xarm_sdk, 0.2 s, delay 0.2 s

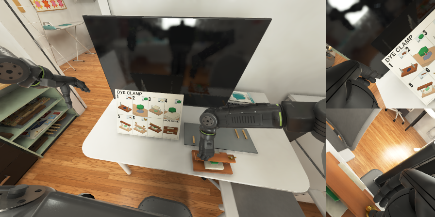R 382 -146 132, 20 4 -98, -96 -18 -21, 12, tips 13 27 104, 18 51 105, 4 52 105, -10 52 102, -23 54 92. L 403 402 382, 0 0 -100, -100 0 0, 81, tips 13 10 103, 18 -89 104, 3 -90 105, -11 -90 102, -24 -88 86. Base. Camera 132 15 664, 68 12 -72, 17 -99 0
right.set_servo_cartesian([382.0, -146.2, 132.0, -168.0, 0.1, -79.1])
right.set_gripper_position(132)
right.move_thumb(13.0, 26.8, 104.0)
right.move_index(17.6, 51.5, 105.0)
right.move_middle(3.8, 52.4, 104.9)
right.move_ring(-10.2, 52.4, 101.7)
right.move_little(-22.8, 53.5, 91.6)
left.set_servo_cartesian([402.9, 401.6, 382.3, 179.9, -0.1, -90.0])
left.set_gripper_position(850)
left.move_thumb(12.6, 10.4, 103.3)
left.move_index(17.7, -89.0, 104.3)
left.move_middle(3.4, -89.5, 105.2)
left.move_ring(-10.6, -90.1, 102.1)
left.move_little(-23.7, -87.9, 85.7)
base.move(0.0, 0.0, 0.0)

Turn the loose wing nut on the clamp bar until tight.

right.set_servo_cartesian([377.7, -145.1, 102.4, -167.8, 0.0, -97.1])
right.set_gripper_position(136)
right.move_thumb(13.0, 27.4, 104.6)
right.move_index(17.6, 50.9, 104.7)
right.move_middle(3.6, 52.6, 105.1)
right.move_ring(-10.2, 52.4, 101.8)
left.set_servo_cartesian([402.9, 401.9, 382.1, 179.8, -0.1, -90.0])
base.move(-0.1, 0.0, 0.0)
